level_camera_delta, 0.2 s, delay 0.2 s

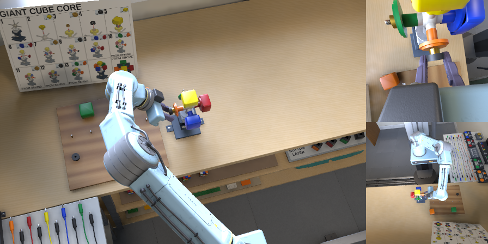R 23 1204 559, 70 71 -1, 25 -26 -93, 28. Base. Camera 1336, 6 92 40, 100 -6 0

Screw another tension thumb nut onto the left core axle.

R500477499500500500500 B500500500
